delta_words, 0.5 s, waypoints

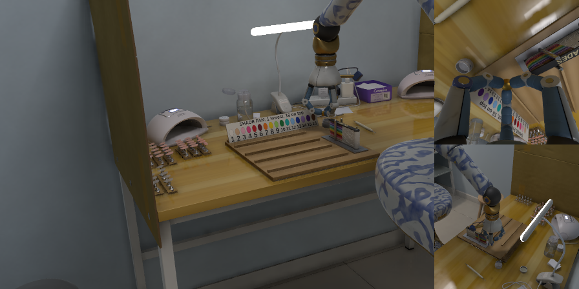R 283 409 1364, -2 100 0, -68 -1 -73, 12, tips 0 -14 132, 13 7 132, -12 7 132. Base. Camera 477, -2 33 94, 100 8 0

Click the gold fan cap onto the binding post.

R right 29 up 20 near 115 ccw 2 tipleft 1 close 12t500514490i481489484m519489484 B500500500
